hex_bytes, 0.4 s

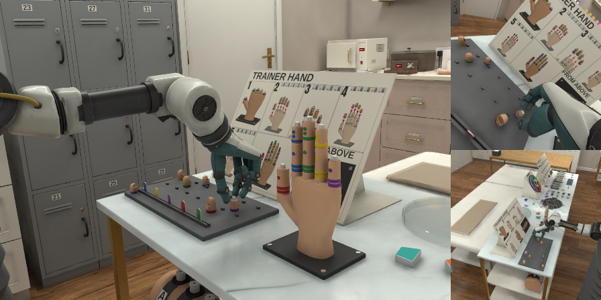R 1 283 785, 0 100 0, 65 0 76, 22, tips 15 28 125, 24 65 125, 6 65 125, -10 40 66, -22 39 60. Base. Camera 331, -1 24 97, 100 5 0

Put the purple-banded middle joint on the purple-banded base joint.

7FA8078AE8048057E3C5A800800800800800800800800800800800800800800800800800800
